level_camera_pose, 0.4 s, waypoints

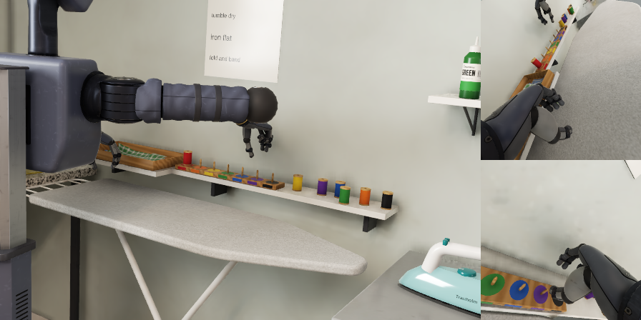R 79 322 1843, 19 96 18, 71 -26 66, 44, tips 15 17 125, 23 76 125, 6 76 125, -10 40 66, -21 39 60. L -439 421 1912, 9 100 2, -99 9 -13, 45, tips 15 -17 124, 21 -77 125, 4 -76 126, -13 -78 122, -28 -79 109. Base. Camera 1403, 1 19 98, 100 -7 0
R520581711519596518571474566044t500500500i500500500m500500500r500500500l500500500 L390605728509600502401509487045t500500500i500500500m500500500r500500500l500500500 B500500500

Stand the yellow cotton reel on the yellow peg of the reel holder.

R548584696520596518571473565044i500499500
